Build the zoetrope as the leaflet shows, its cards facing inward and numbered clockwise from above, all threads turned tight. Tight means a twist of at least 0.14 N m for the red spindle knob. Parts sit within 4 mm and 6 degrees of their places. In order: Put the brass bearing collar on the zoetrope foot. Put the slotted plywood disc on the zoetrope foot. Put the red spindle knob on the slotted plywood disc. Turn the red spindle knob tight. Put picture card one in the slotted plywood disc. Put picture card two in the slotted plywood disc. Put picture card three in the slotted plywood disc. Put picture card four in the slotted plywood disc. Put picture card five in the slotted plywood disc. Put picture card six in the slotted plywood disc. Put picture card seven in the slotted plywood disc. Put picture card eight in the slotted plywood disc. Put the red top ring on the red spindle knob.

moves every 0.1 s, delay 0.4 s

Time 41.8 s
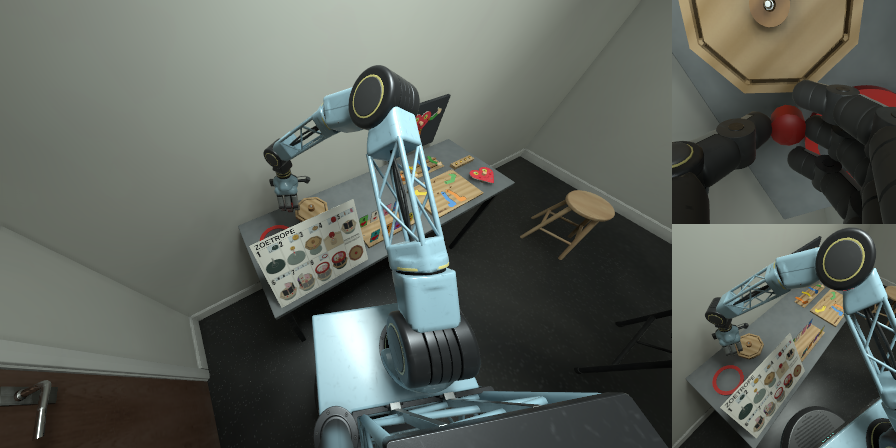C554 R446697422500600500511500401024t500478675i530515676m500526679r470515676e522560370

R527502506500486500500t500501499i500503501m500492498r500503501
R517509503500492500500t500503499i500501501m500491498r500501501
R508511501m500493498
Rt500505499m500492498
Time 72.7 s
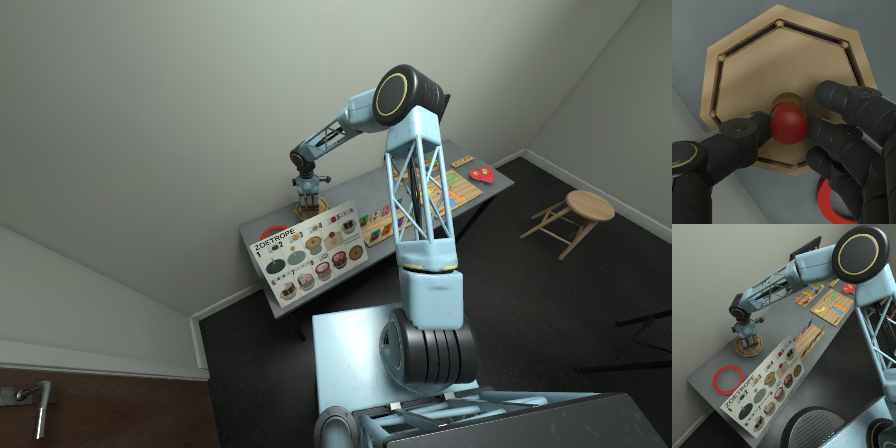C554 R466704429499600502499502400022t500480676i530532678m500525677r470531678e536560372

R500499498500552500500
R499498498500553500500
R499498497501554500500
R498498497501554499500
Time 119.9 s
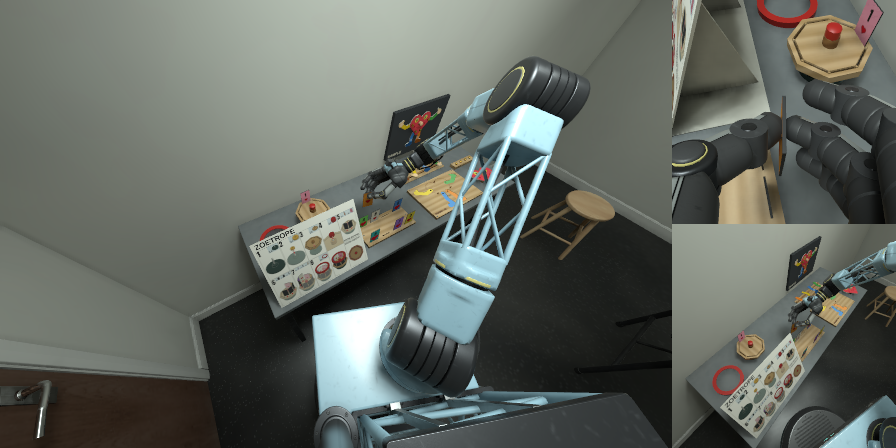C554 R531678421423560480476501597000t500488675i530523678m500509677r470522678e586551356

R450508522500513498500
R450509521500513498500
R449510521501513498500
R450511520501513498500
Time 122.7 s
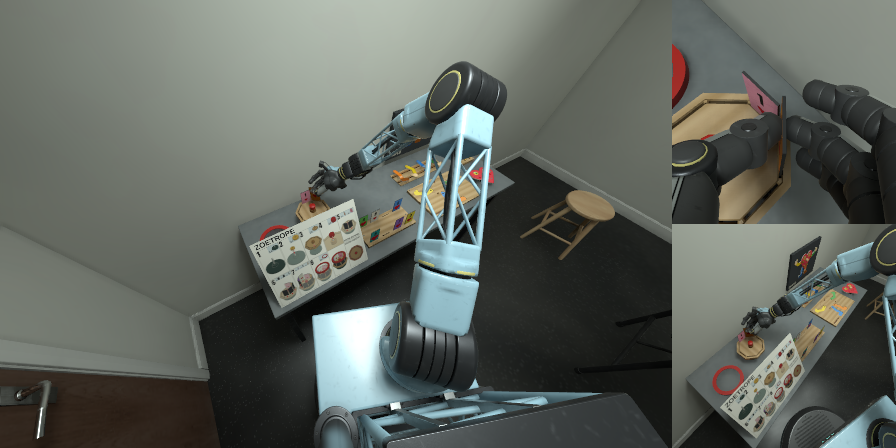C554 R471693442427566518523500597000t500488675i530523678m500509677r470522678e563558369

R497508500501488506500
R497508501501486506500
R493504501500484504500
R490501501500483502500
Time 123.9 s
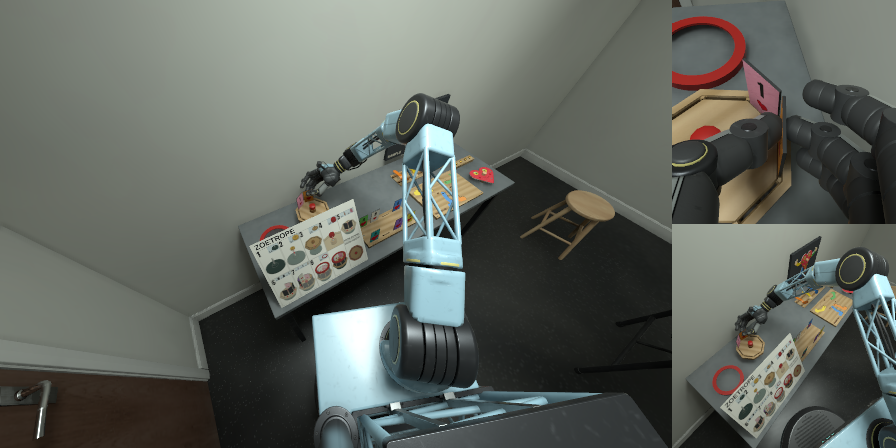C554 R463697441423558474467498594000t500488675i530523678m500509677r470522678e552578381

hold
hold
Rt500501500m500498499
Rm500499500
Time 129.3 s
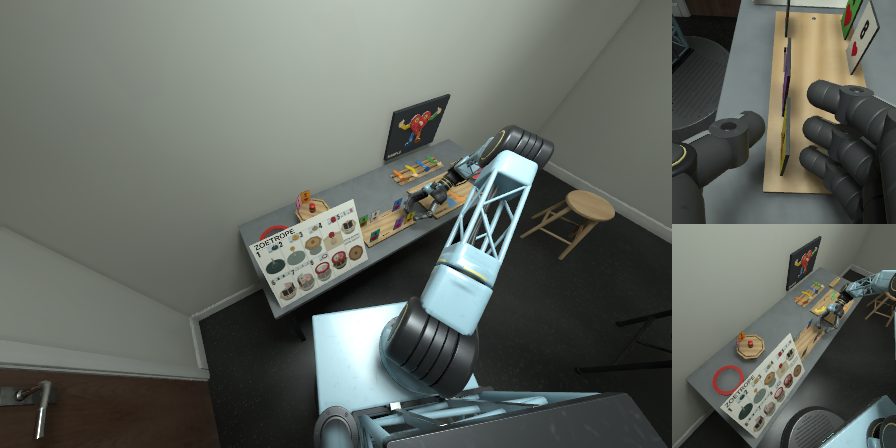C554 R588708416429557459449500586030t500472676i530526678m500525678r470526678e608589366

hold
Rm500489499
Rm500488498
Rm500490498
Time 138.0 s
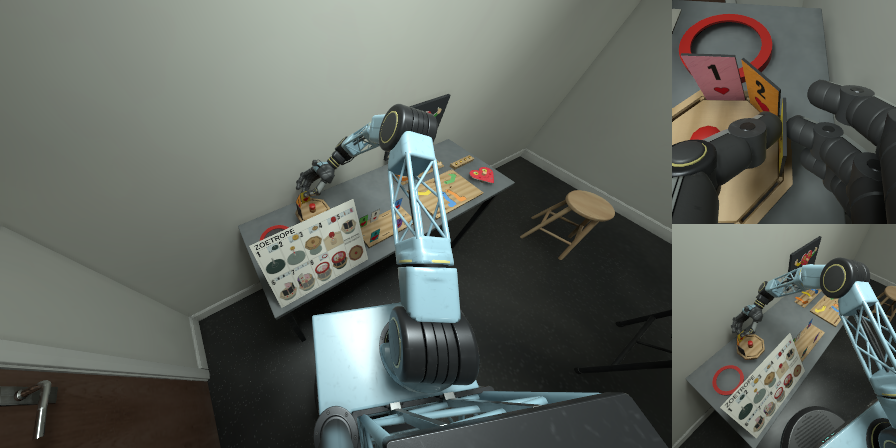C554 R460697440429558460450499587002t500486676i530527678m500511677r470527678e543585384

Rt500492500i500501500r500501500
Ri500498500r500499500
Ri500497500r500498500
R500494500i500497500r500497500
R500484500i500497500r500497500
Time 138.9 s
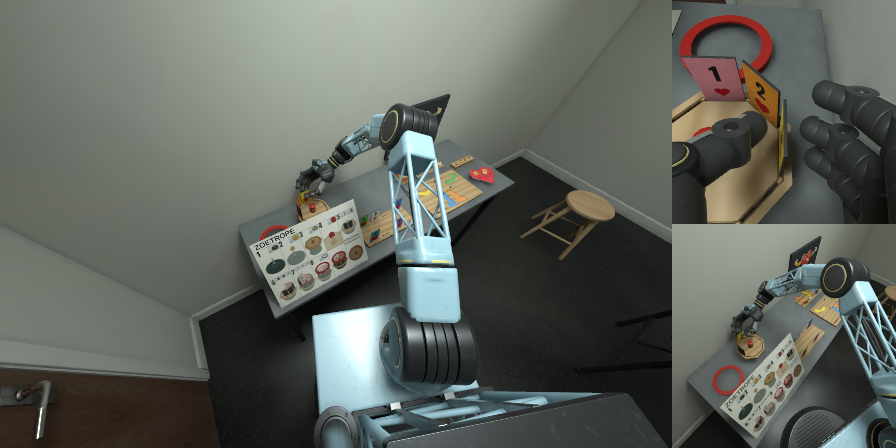C554 R460695440429558460450499587026t500474676i530530678m500523678r470530678e543584384

R531482496i500497500r500497500
R539492490499499501500
R543501484
R546508480
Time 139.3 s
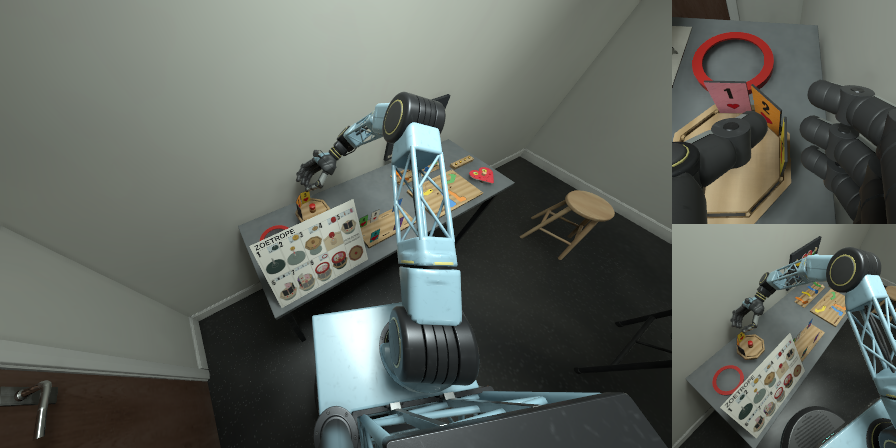C554 R463683440429559460450499587026t500474676i530526678m500523678r470526678e544576381

R548511478
R548513477
R548514477
R547515477
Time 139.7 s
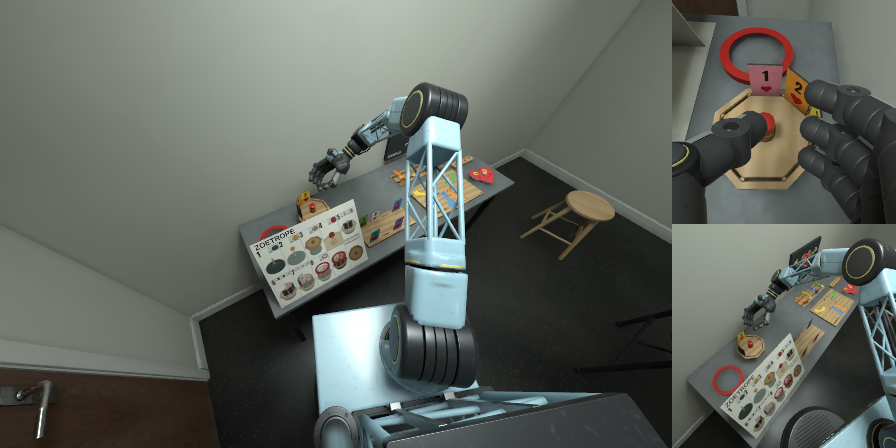C554 R479681435429558460450499586026t500474676i530524678m500523678r470524678e553570377

R547515478499499499500
R547515478
R546516477499499500500e521501495
R546518477
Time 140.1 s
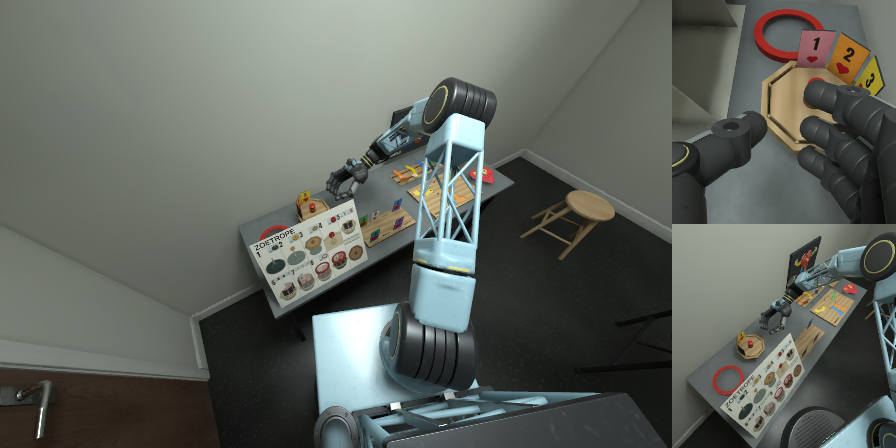C554 R499686426429558460450499587026t500474676i530524678m500523678r470524678e565566373

R541520479
R534521482
R523521488
R511521494
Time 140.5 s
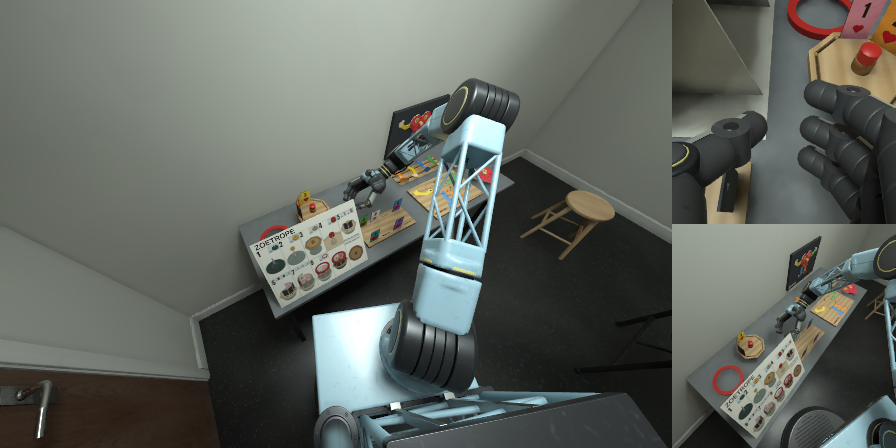C554 R518693417429557459449499586026t500474676i530524678m500523678r470524678e575566370

R502520498
R499520500
R500516500
R500508500
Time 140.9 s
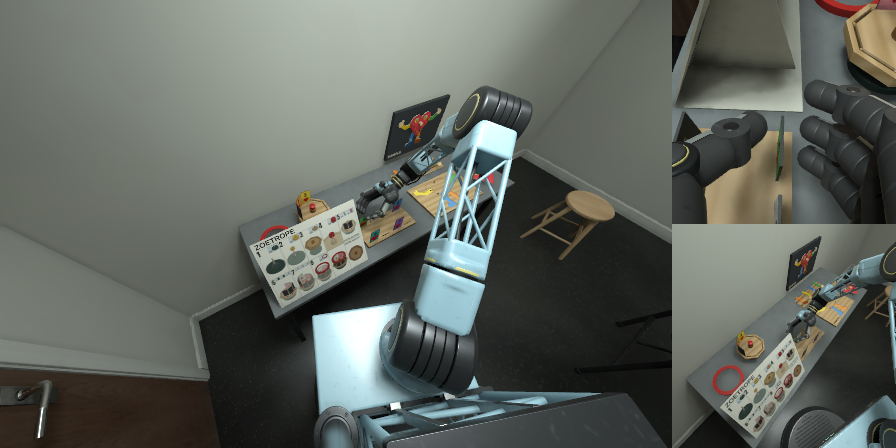C554 R531702410429557459449499586026t500474676i530524678m500523678r470524678e583569369

hold
hold
hold
R500500500t500515499m500489499
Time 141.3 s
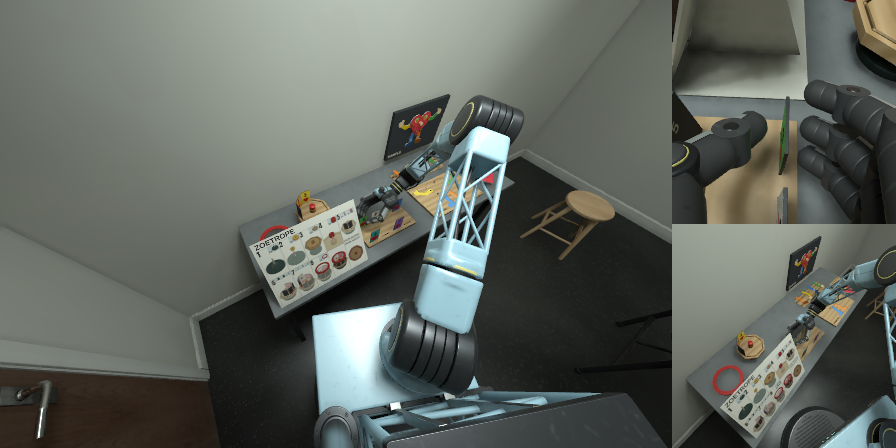C554 R531709410429557458449500586026t500474676i530524678m500523678r470524678e584575372

hold
Rm500489499
Rm500490498
hold
Rt500503499m500491497
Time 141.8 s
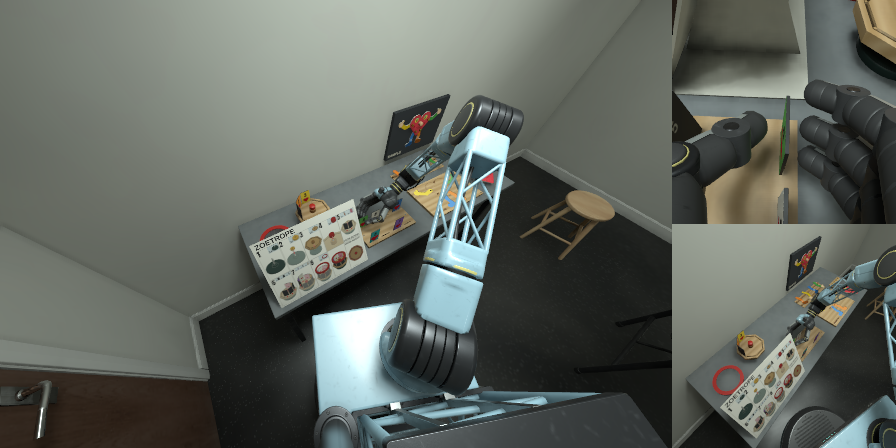C554 R531709410429557458449500586025t500474676i530524678m500523678r470524678e584575372

Rt500504499m500488496
Rt500506498m500486495
Rt500508497m500485494
Rt500510496m500484492
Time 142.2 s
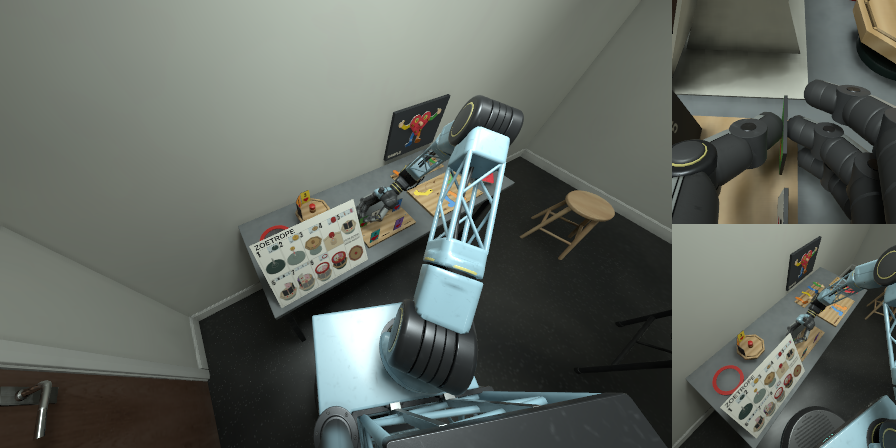C554 R531709410429557459449500586000t500488675i530524678m500511677r470524678e584575372

Rt500512495
hold
R500499500
R500494500
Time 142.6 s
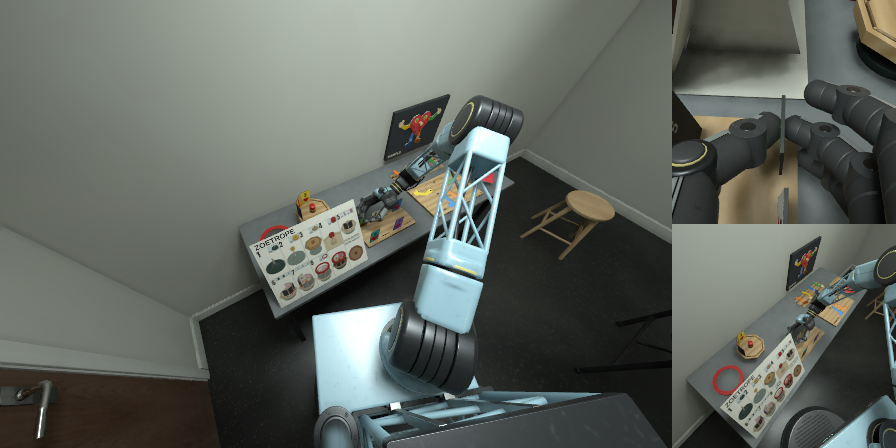C554 R531709410429557459449500586000t500487676i530524678m500508677r470524678e584575372

R500488500
R499484500
R498483501
R491483506500502500500
R482482511500506499500
R471481518500511498500
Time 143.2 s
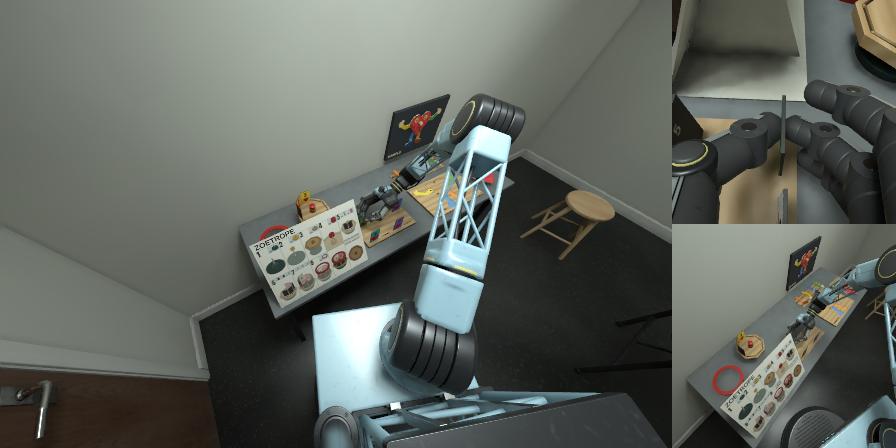C554 R531707410429557459449500586000t500488676i530524678m500508677r470524678e584573371

R464481523500515498500
R460482527501517498500e483482494
R458483529501518498500
R456484529501519498500
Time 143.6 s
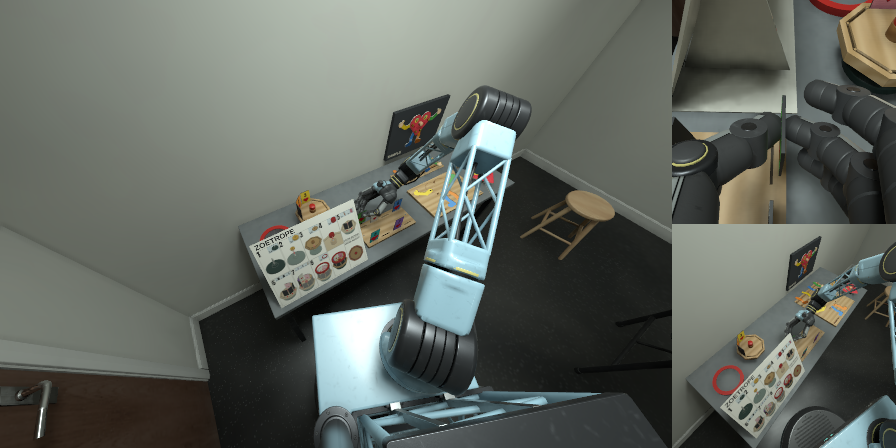C554 R527700412428558461452500588000t500488676i530524678m500508677r470524678e582568369

R456486530501519498500
R456488529501519498500
R455489529501519498500
R455493527500520498500
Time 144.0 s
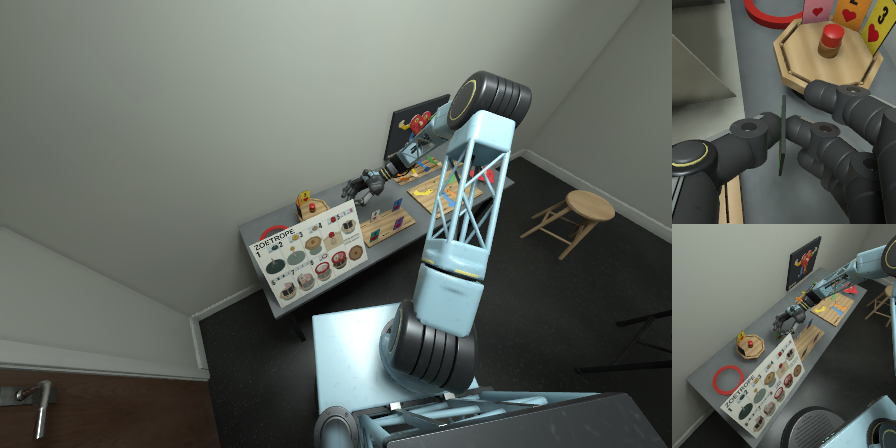C554 R511692423424560478473501596000t500488676i530524678m500508677r470524678e575560367

R456497525500519497500
R459503519500516498500
R466507513501512498500
R478512502501508499500e492504505
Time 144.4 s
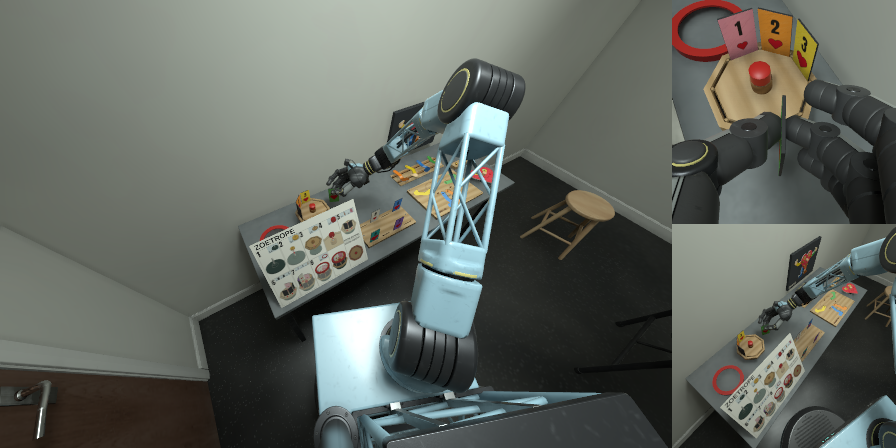C554 R495688434422563495495502600000t500488676i530524678m500509677r470524678e567555366

R488513494e499504504
R495509493
R500503498
hold
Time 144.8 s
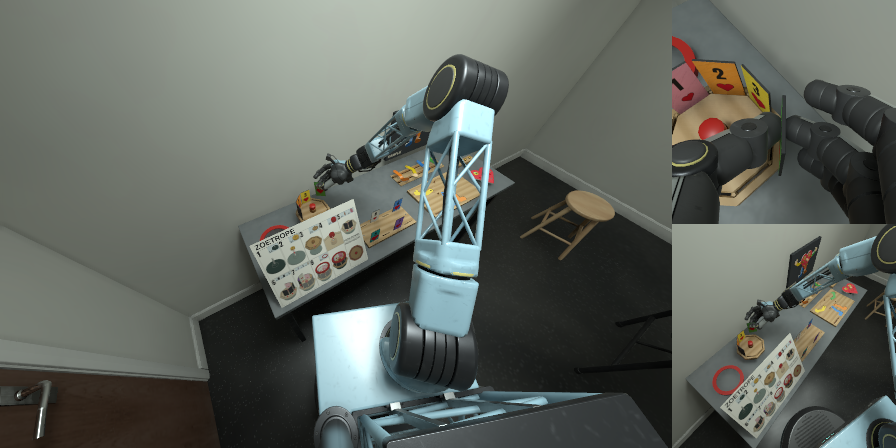C554 R476688444426566514520502598000t500488676i530524678m500509677r470524678e560554367

hold
R497500498499500500500
R496501497499499499500
R496502497
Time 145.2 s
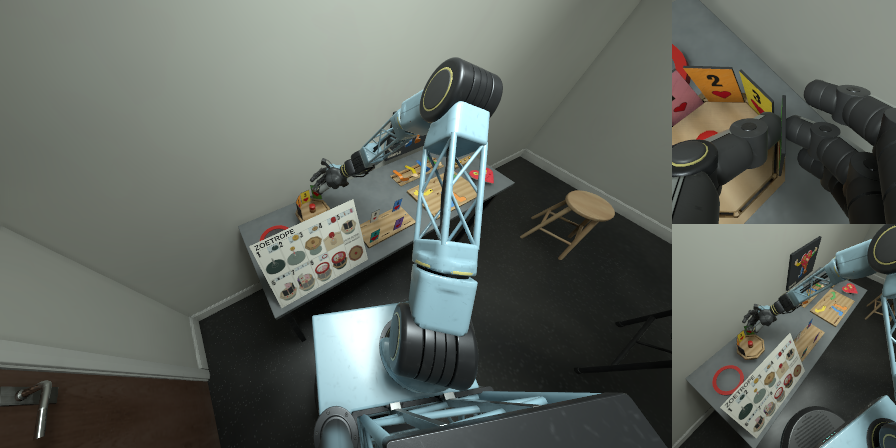C554 R473691443427566517524501597000t500488676i530524678m500509677r470524678e559556368

R498503498
R500503498
R500503499
R500503500
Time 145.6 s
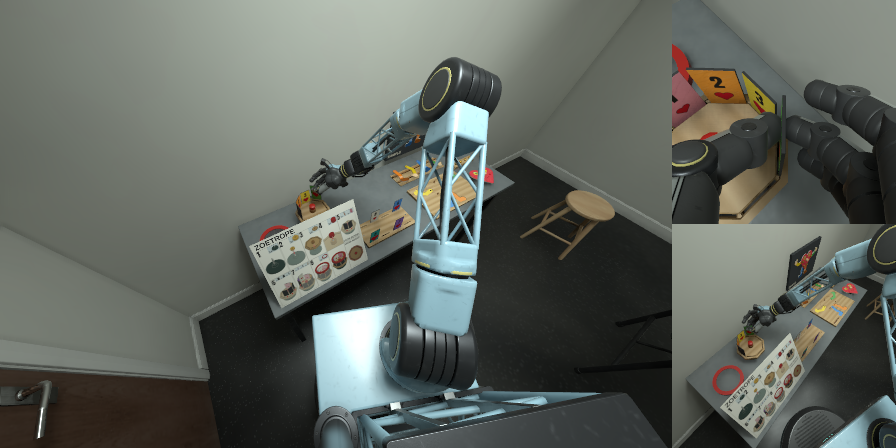C554 R472692442427566516523502597000t500488676i530524678m500509677r470524678e558556368

R500504500
R499503500
R498502500
R497501501500497500500
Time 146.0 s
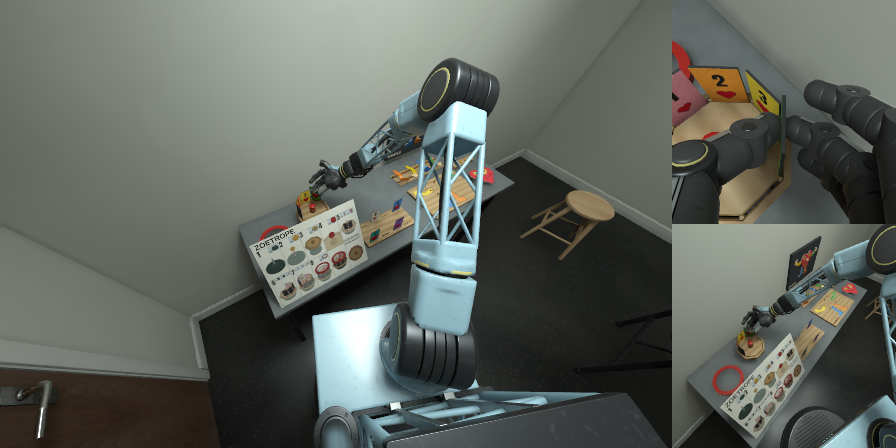C554 R471693441427566516523502597000t500488676i530524678m500509677r470524678e558556368

R496500501500494500500
R495501501500492501500
R496503500500492502500
R498506501501491504500
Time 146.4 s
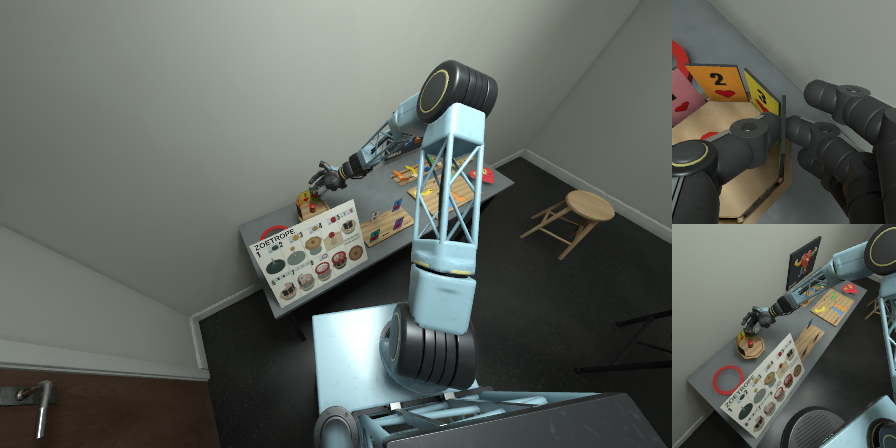C554 R471694441427566516523502597000t500488676i530524678m500509677r470524678e558557369

R498507501501489505500
R497508501501488506500
R495507500501486506500
R493504501501484504500
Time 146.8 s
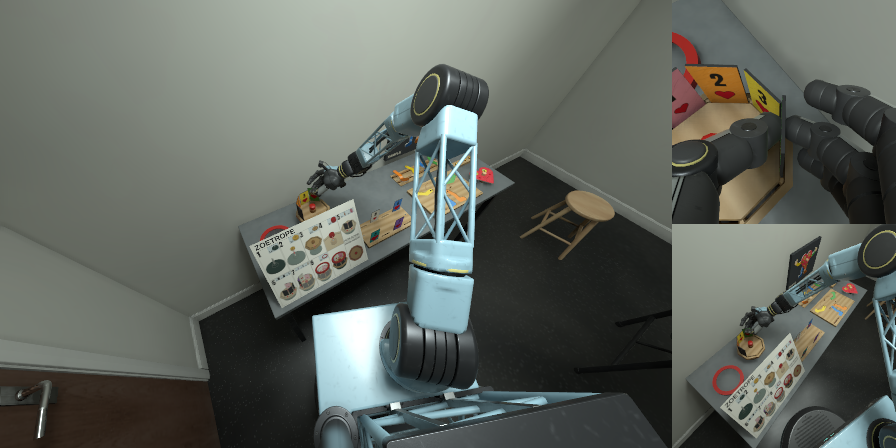C554 R469694442425566510514502599000t500488676i530524678m500509677r470524678e556560371

R491501501500483502500
R488500500500482500500
R488500499500482500500
R489500499500482500500
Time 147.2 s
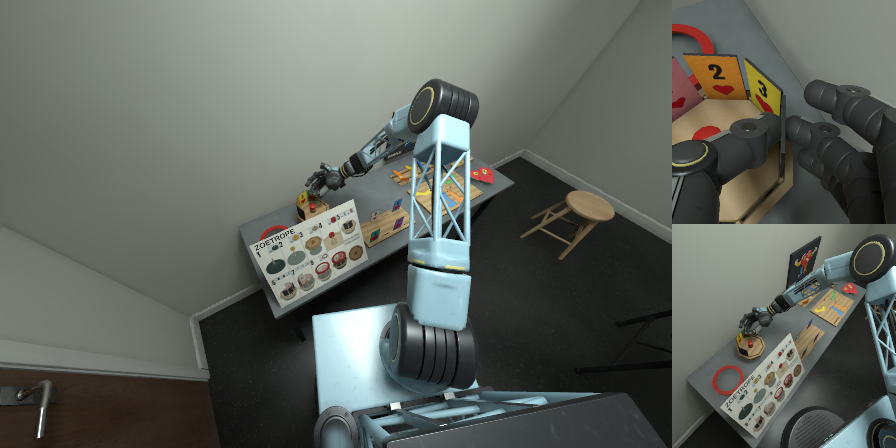C554 R468697442420559496496500600000t500488676i530524678m500509677r470524678e557569376

R489500499499483500500
R490500498499485500500
R493501498500488500500
hold
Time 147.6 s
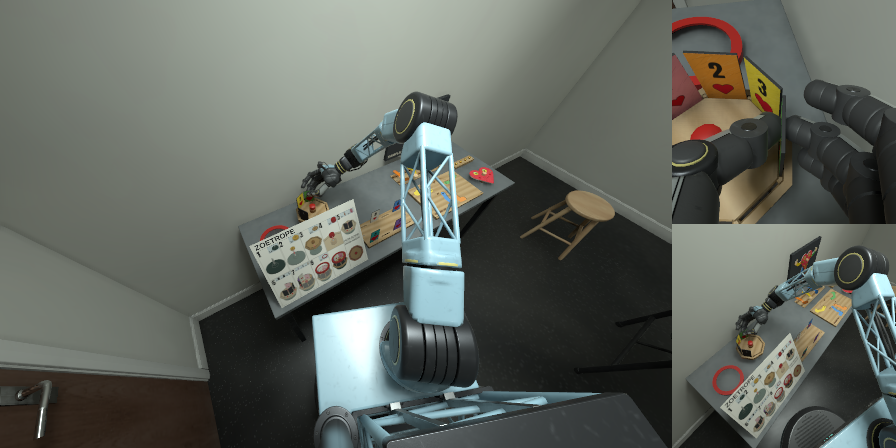C554 R465698441422558479474500597000t500488676i530524678m500509677r470524678e550577381

R499500499500498500500
hold
hold
hold
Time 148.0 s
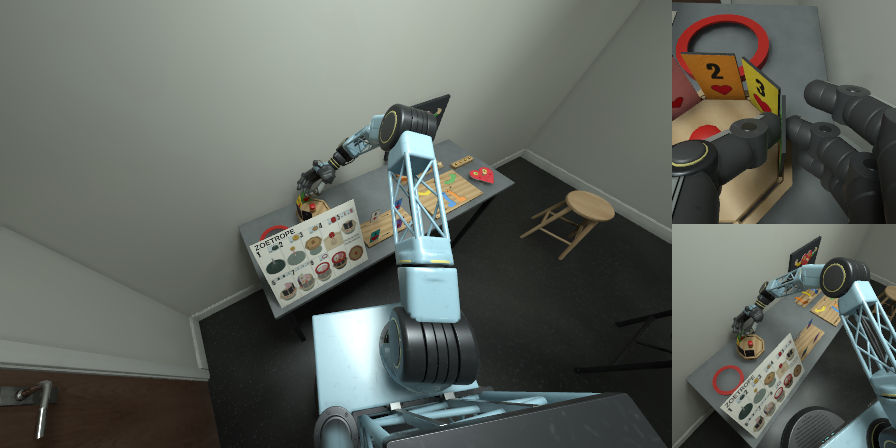C554 R460698440429558460451500587000t500488676i530524678m500509677r470524678e542585384

hold
Rt500501499m500499499
Rt500501500m500499500
Rt500499500i500501500m500500499r500501500
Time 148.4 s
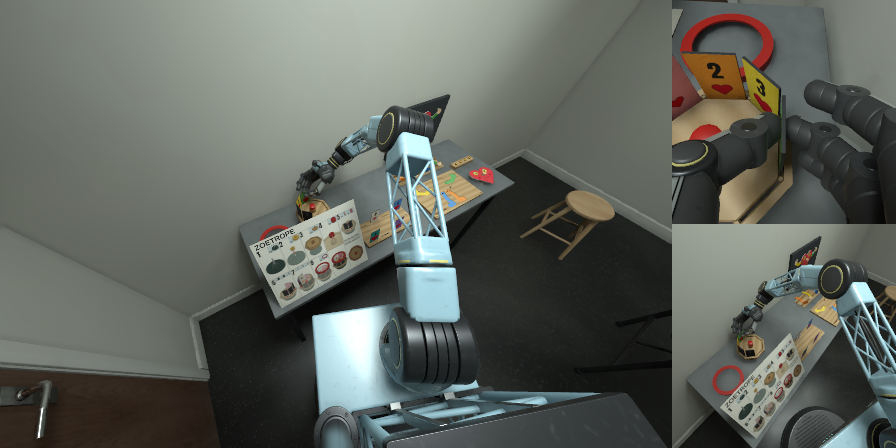C554 R460698440430558459449500586000t500488676i530524678m500509677r470524678e542586384

Rm500500499
Rt500499500i500502500r500502500
Rt500499500i500502500m500501500r500502500
Rt500494500i500505500m500505500r500505500
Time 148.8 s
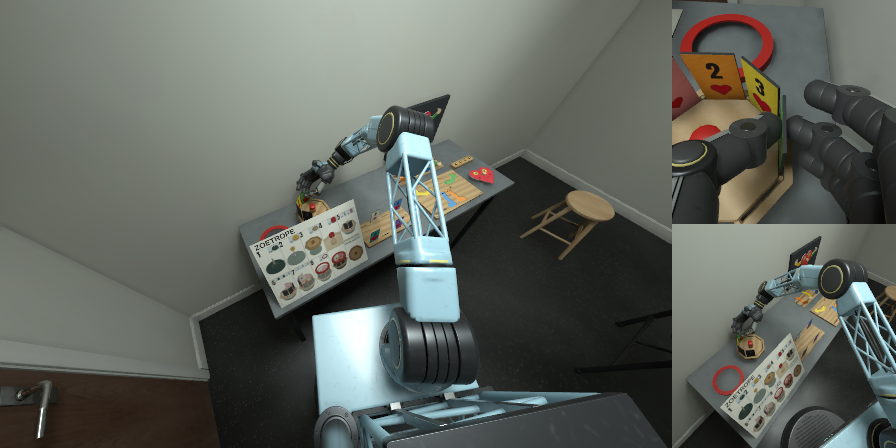C554 R460698440430558459450500586000t500487676i530524678m500510677r470524678e542586384

Rt500486499i500508500m500514501r500508500
Rt500486500
Rt500490500i500504500r500504500
Ri500501500r500501500
Rt500499500i500498500r500499500
R500494500i500497500r500498500
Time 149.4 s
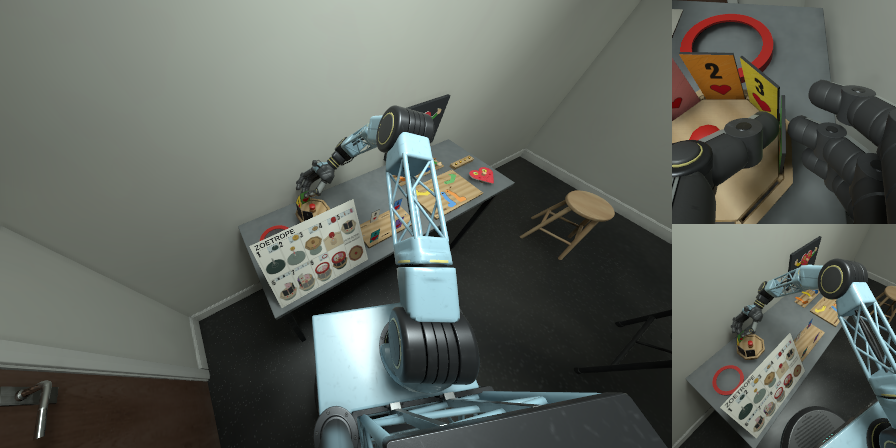C554 R460698440430558459450500586006t500484676i530527678m500513677r470527678e542586384

R500483500i500497500r500497500
R502471501i500497500r500497500
R506465502i500497500r500497500
R515466502i500497500r500497500
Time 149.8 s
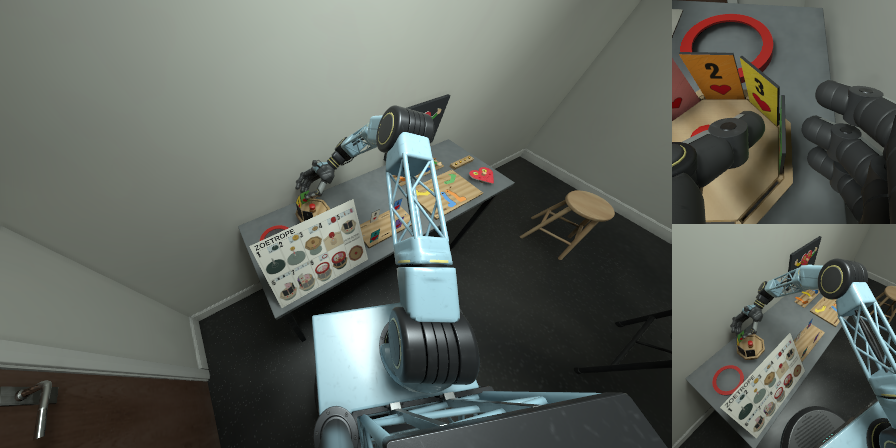C554 R460698440430558459450500586029t500472676i530532678m500525678r470533678e542586384

R526471499i500497500r500497500e512478490
R538479494r500497500e518480490
R546489488e524481489
R551499481e528484490
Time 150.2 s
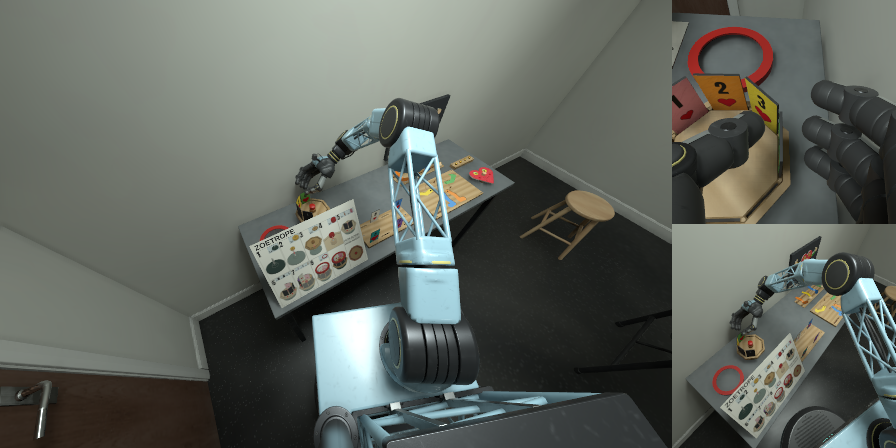C554 R461688440430558459450500586029t500472676i530529678m500525678r470529678e543579382

R552505476e529486490
R551509474e528488490
R550511473e527490490
R550511473499499500500e526491490
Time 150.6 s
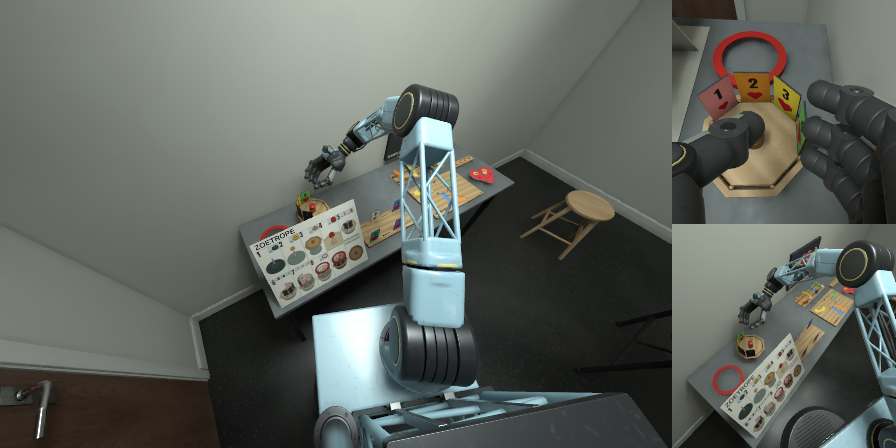C554 R475679438430558459450500587030t500472676i530526678m500525678r470526678e550569377

R550511471
R548512470
R546512468
R544513465
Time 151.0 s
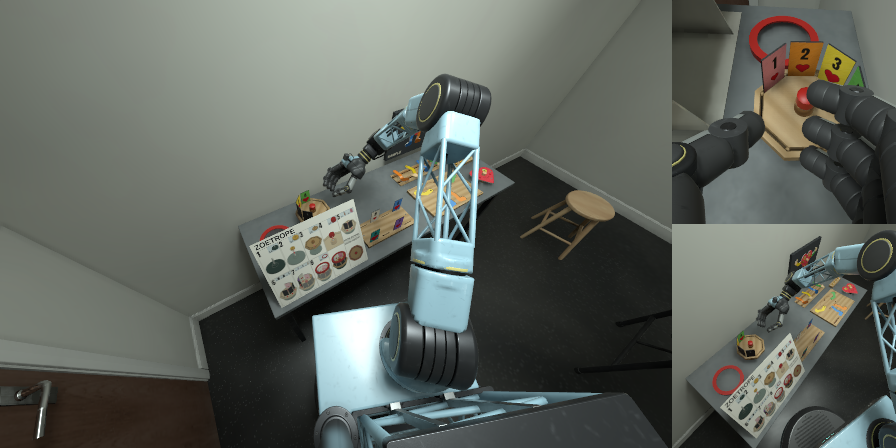C554 R496682428429558460450500587030t500472676i530526678m500525678r470526678e562563372

R542514463
R540516461
R539517460
R535518463
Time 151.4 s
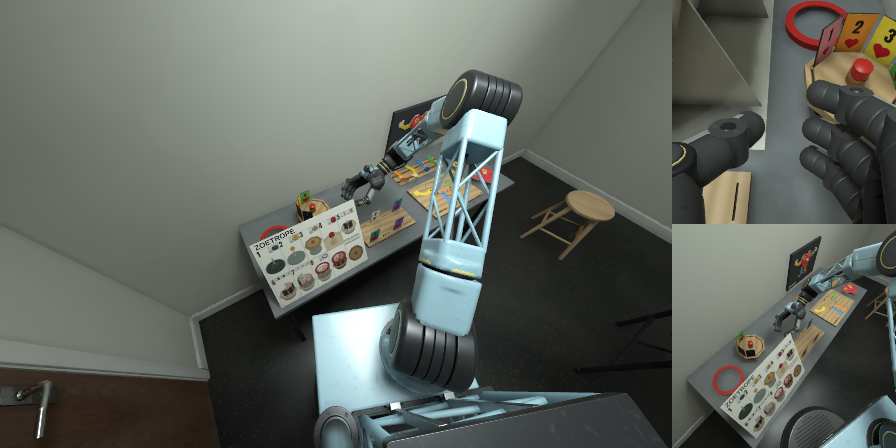C554 R513686417429558459450500587030t500472676i530526678m500525678r470526678e573560368

R530520467e516504496
R522523476e512509501
R511523488e508514506
R504523496e505516508
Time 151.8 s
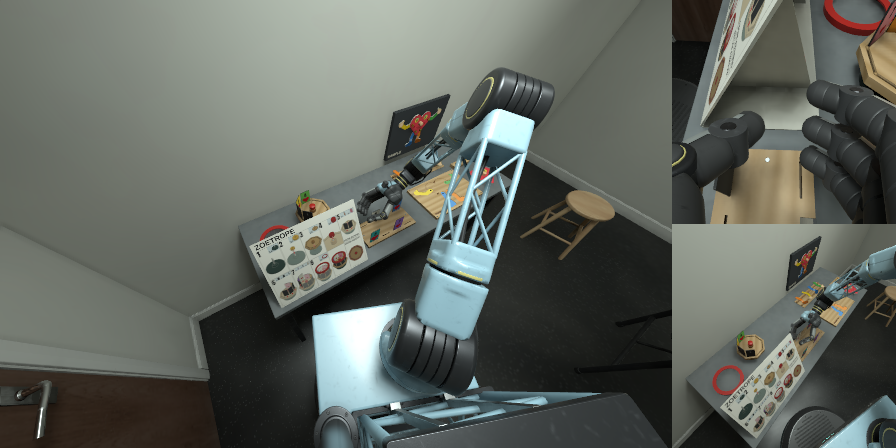C554 R533693399429558459450500586030t500472676i530526678m500525678r470526678e583558362

R501522499e502517510
R500517499500500500500
R500508500
hold
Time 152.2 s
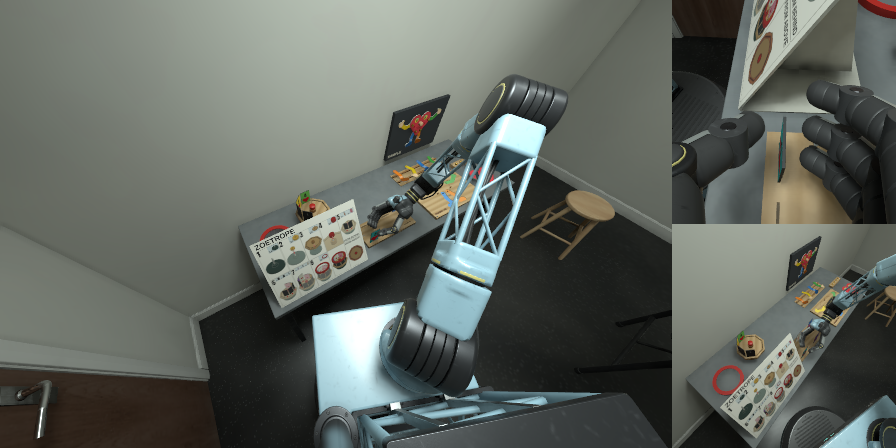C554 R542702389429557459450500586030t500472676i530526678m500525678r470526678e589561362

hold
R499500500
hold
hold
